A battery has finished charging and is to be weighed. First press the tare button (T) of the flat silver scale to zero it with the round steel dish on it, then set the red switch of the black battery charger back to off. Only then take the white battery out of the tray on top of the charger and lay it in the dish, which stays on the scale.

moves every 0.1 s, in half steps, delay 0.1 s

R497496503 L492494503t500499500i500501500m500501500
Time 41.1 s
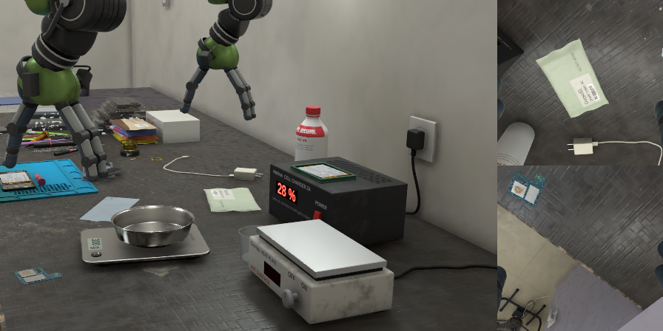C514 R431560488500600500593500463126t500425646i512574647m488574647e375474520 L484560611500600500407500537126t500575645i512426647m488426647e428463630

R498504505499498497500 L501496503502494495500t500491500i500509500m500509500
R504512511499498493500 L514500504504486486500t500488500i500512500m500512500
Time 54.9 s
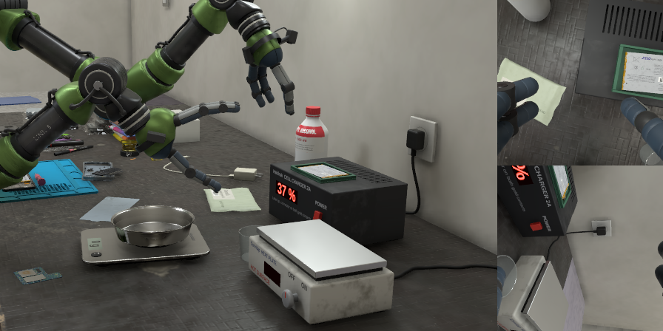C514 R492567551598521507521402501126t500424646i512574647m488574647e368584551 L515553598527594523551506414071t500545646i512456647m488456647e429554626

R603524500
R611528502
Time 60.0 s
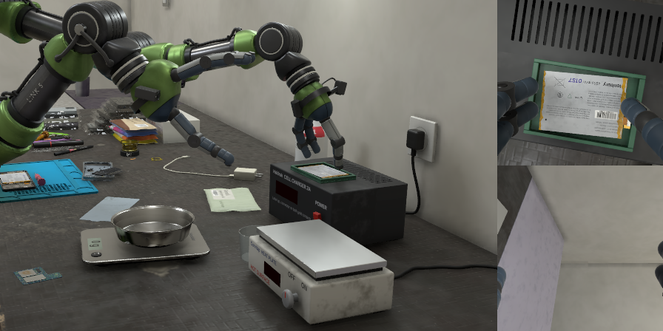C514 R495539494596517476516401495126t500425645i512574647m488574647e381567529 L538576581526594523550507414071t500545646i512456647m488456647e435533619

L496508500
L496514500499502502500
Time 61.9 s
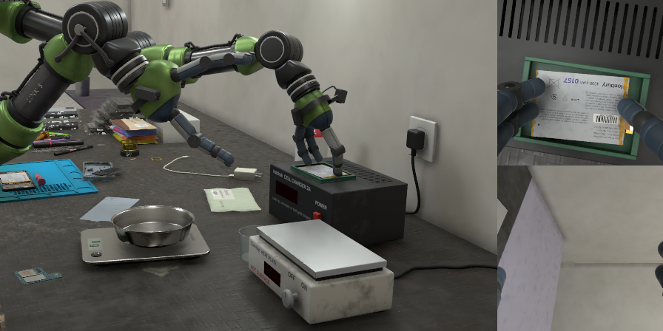C514 R495539494596517476516401495126t500425645i512574647m488574647e381567529 L538580580527594522549507413063t500541645i512463647m488457646e435533619

hold
hold
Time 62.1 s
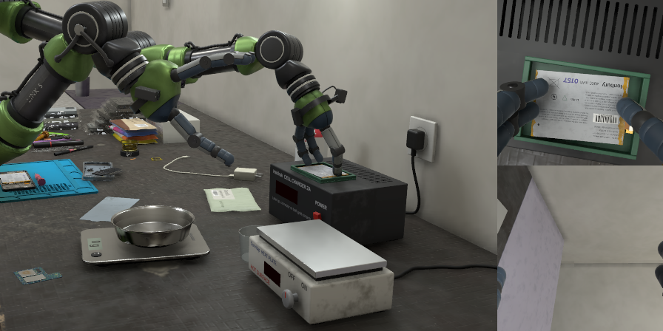C514 R495539494596517476516401495126t500425645i512574647m488574647e381567529 L538580580526594522549507413062t500540645i512466647m488457647e435533619

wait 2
L494498504
L494490504
L494480504
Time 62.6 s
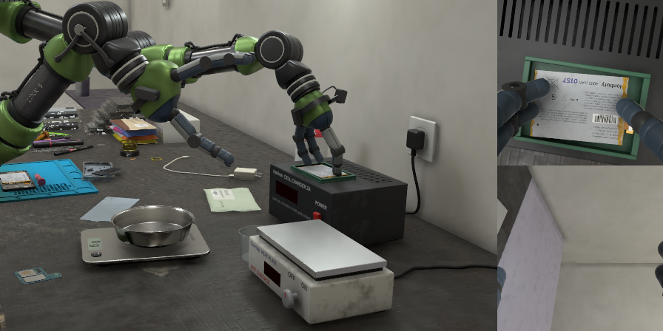C514 R495540494596517476516401495126t500425645i512574647m488574647e381567529 L538580580526594523549507413061t500540645i512466647m488457647e436533619

L493472501
L482468496500504500500
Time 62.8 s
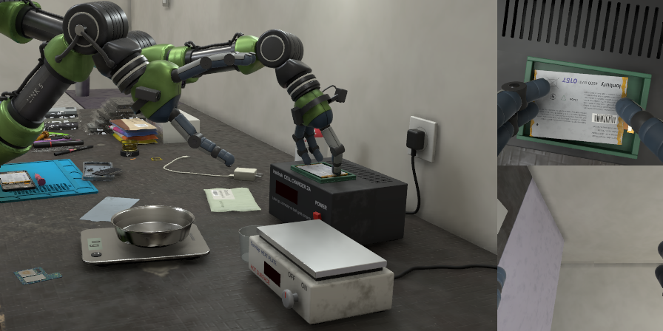C514 R495540494596517476516401495126t500425645i512574647m488574647e381567529 L538579581526594523549508413061t500540645i512466647m488456647e436532619

L466470489500510500500
L442478483500512500500
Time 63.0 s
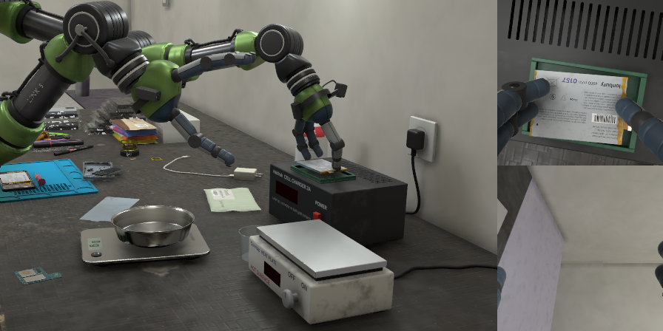C514 R495539494596517476516401495126t500425645i512574647m488574647e381567529 L537576580526594523549508413061t500539645i512466647m488456647e435533618

L424484475500514500500
L403490467502514501500
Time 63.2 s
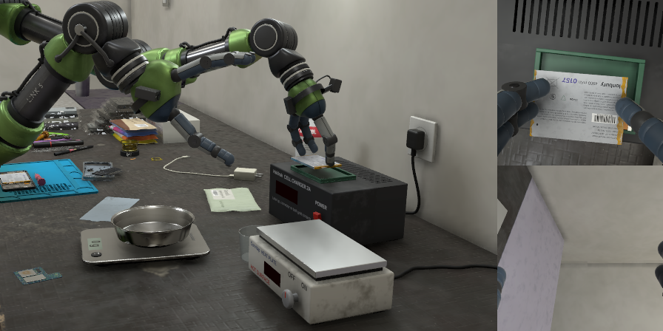C514 R495539494596517476516401495126t500425645i512574647m488574647e381567529 L532574578527594521545507411061t500539645i512466647m488456647e431543618

L388492461502514501500
L377496456502514501500
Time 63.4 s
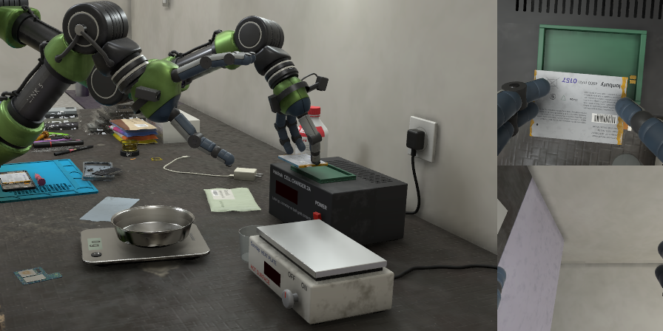C514 R495540494596517476516401495126t500425645i512574647m488574647e381567529 L523573575528594520540507409061t500539645i512466647m488456647e426552617

L375500455500512500500
L375506455500512500500
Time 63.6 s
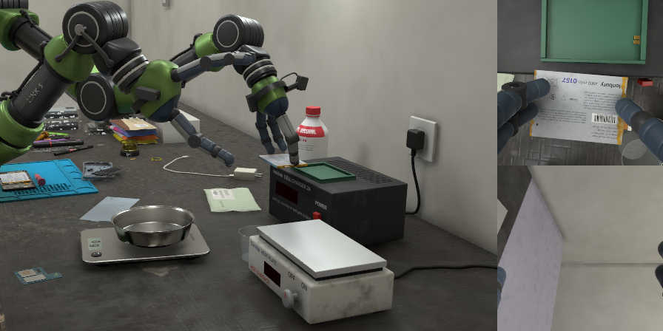C514 R495539494596517476516401495126t500425645i512574647m488574647e381567529 L512573571529594519536507407061t500539645i512466647m488456647e421559615

L377510456499512502500
L377512456501512503500
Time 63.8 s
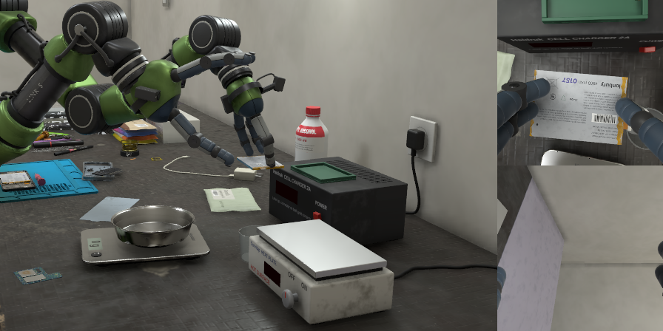C514 R495539494596517476516401495126t500425645i512574647m488574647e381567529 L502574567531594518533507406061t500539645i512466647m488456647e415565614

L377516456501512503500
L378520454502512501500
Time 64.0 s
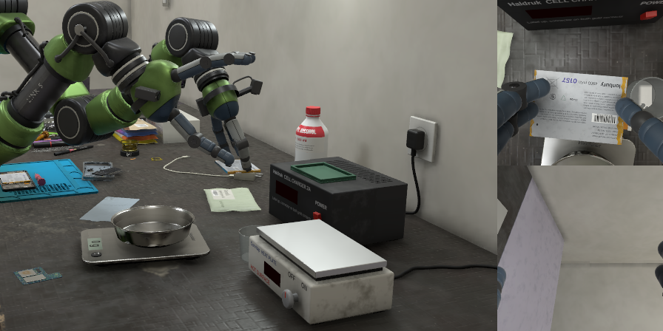C514 R495540494596517476516401495126t500425645i512574647m488574647e381567529 L491575563531594517529507405061t500539645i512466647m488456647e409570613

L380526455502514501500
L385532457499516502500
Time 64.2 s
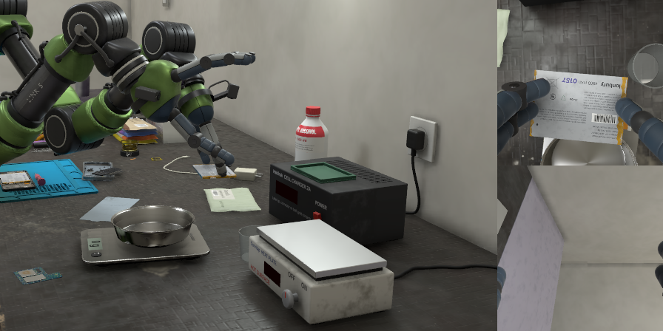C514 R495540494596517476516401495126t500425645i512574647m488574647e381567529 L480577559532594516526507404061t500539645i512466647m488456647e403575612

L394540463499516502500
L412548471499514502500
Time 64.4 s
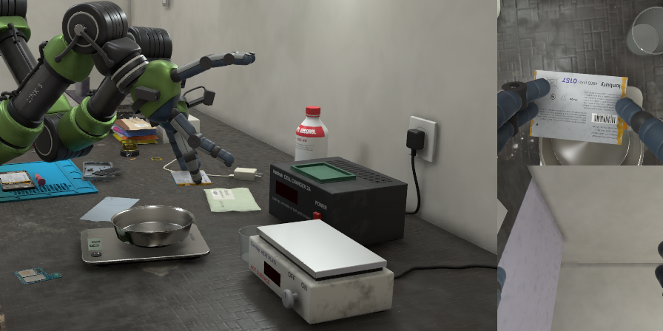C514 R495540494596517476516401495126t500425645i512574647m488574647e381567529 L470580555532594514521507402061t500539645i512466647m488456647e397579612

L429550477502514501500
L452546485502512501500
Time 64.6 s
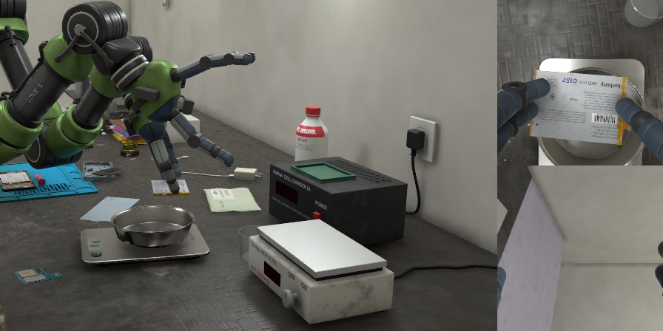C514 R494540494596517476516401495126t500425645i512574647m488574647e381567529 L463584552532594512516507402061t500539645i512466647m488456647e392582613

L469538491500510500500
L486524498
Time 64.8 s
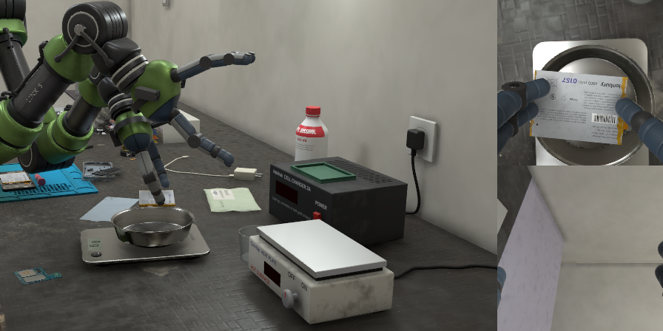C514 R495540494596517476516401495126t500425645i512574647m488574647e381567529 L459588551533594512512508401061t500539645i512466647m488456647e390584615

L494510499499502502500
L497500501
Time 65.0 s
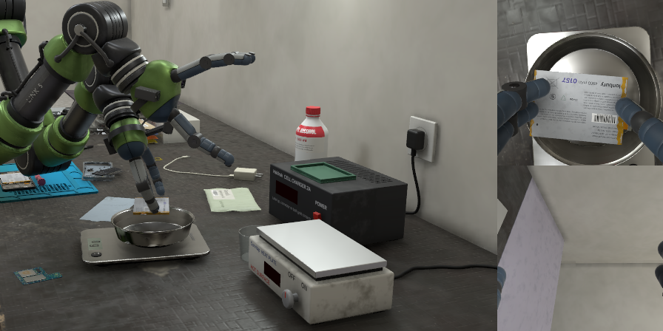C514 R495540494596517476516401495126t500425645i512574647m488574647e381567529 L458590550533594511511508401061t500539645i512466647m488456647e389585615

hold
hold
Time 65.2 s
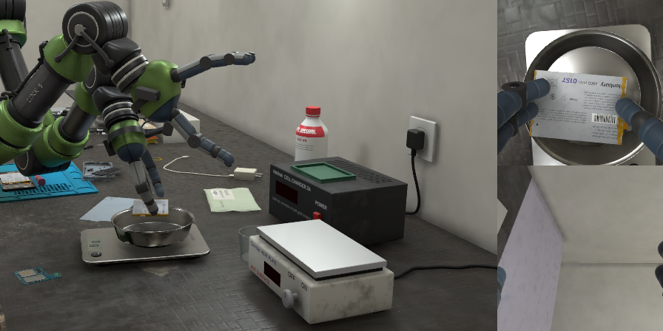C514 R495540494596517476516401495126t500425645i512574647m488574647e381567529 L458591550532594511511508401061t500539645i512466647m488456647e389585615

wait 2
L502498501
hold
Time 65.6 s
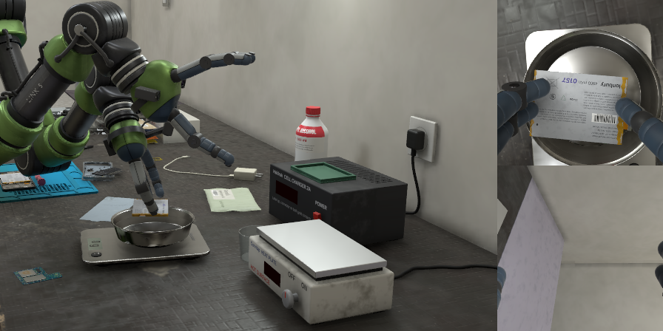C514 R495540494596517476516401495126t500425645i512574647m488574647e381567529 L458591550532594511511508401061t500539645i512466647m488456647e389585615

hold
hold
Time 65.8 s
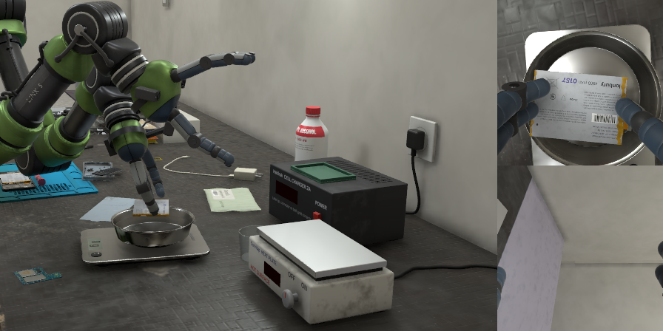C514 R495540494596517476516401495126t500425645i512574647m488574647e381567529 L458591550532594511511508401061t500539645i512466647m488456647e389584615

L500508500499500497500
L499518497
L499530497
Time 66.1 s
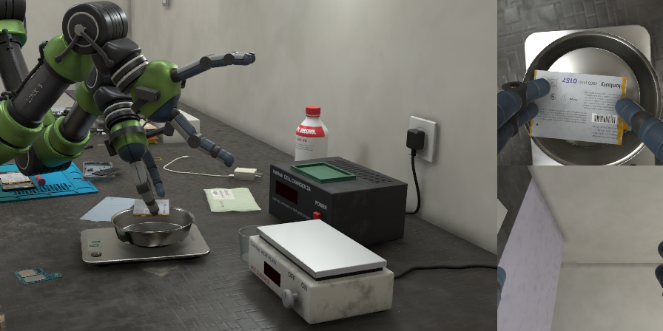C514 R495540494596517476516401495126t500425645i512574647m488574647e381567529 L458592550533594511511508401061t500539645i512466647m488456647e389585615

L499536497
L500538500
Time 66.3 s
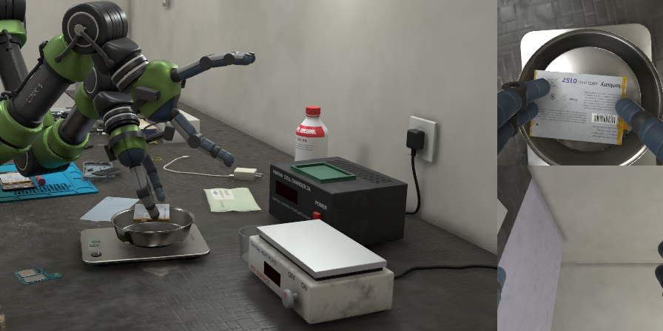C514 R495540494596517476516401495126t500425645i512574647m488574647e381567529 L458594550533594511511508401061t500539645i512466647m488456647e388586616

L500534500
L499524502
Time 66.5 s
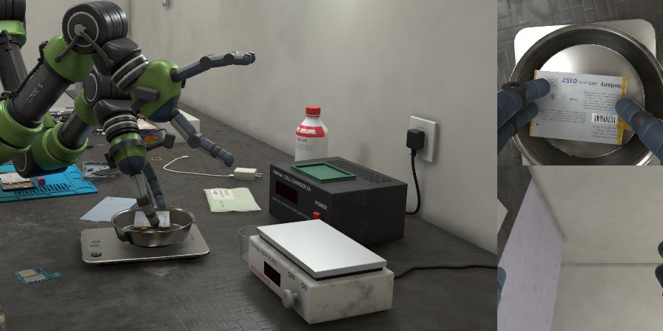C514 R495540494596517476516401495126t500425645i512574647m488574647e381567529 L458598549533594511511508401061t500539645i512466647m488456647e387587617

L499518502498500499500
L497512501
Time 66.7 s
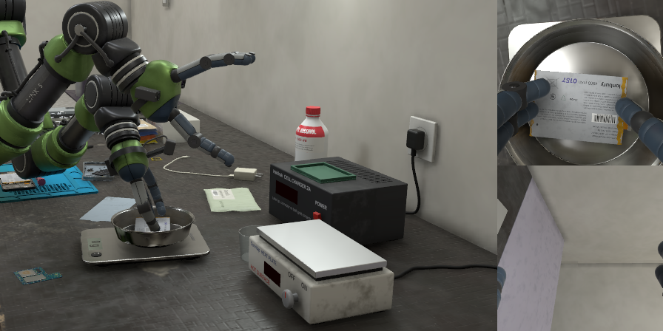C514 R495540494596517476516401495126t500425645i512574647m488574647e381567529 L458600549533594511511508401061t500539645i512466647m488456647e387587618

hold
L497502501
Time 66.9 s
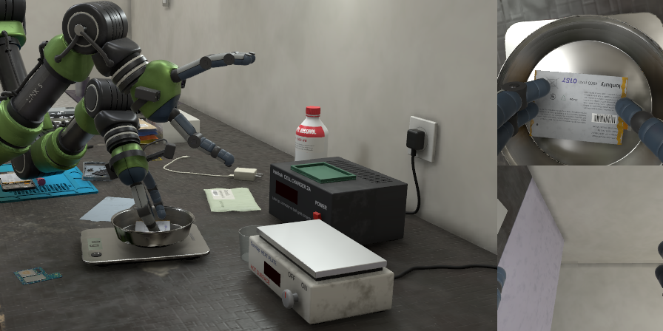C514 R495539494596517476516401495126t500425645i512574647m488574647e381567529 L458601549534594510511507401061t500539645i512466647m488456647e386588618

hold
L499502502
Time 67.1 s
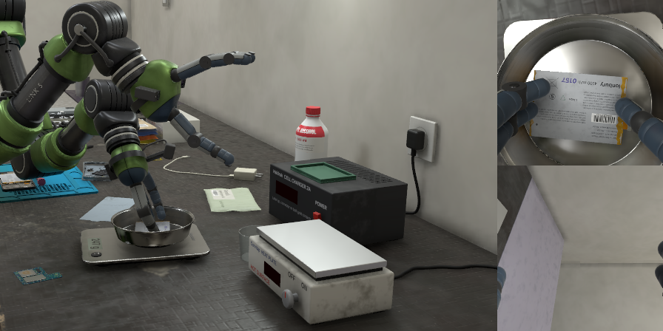C514 R495539494596517476516401495126t500425645i512574647m488574647e381567529 L458601549534594510511507401061t500539645i512466647m488456647e386588618

hold
hold
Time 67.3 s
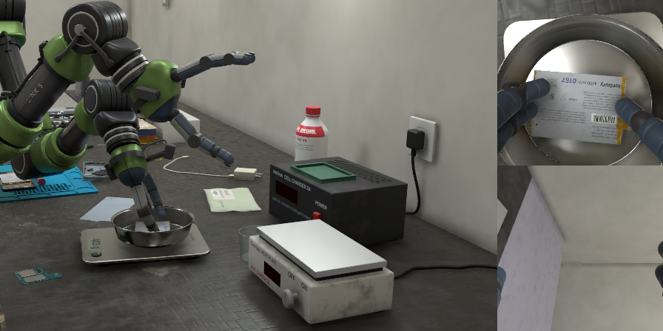C514 R495540494596517476516401495126t500425645i512574647m488574647e381567529 L458601549534594510511507401061t500539645i512466647m488456647e386588618

L499498502500500500500
hold
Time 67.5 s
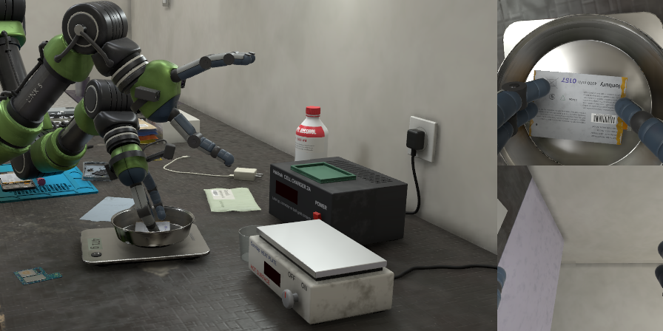C514 R494540494596517476516401495126t500425645i512574647m488574647e381567529 L458601549534594510511507401061t500539645i512466647m488456647e386588618

hold
hold
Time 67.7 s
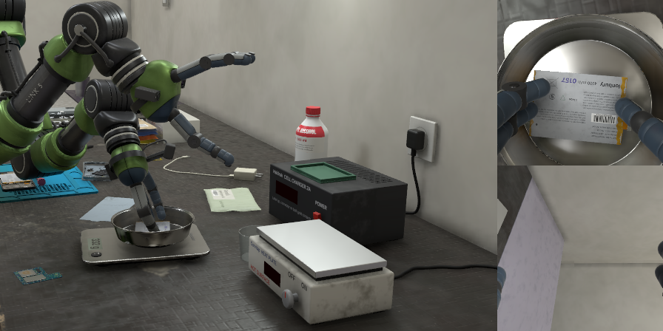C514 R495540494596517476516401495126t500425645i512574647m488574647e381567529 L458601549534594510511507401061t500539645i512466647m488456647e386588618

Lt500495500
Lt500499501i500497500m500506500
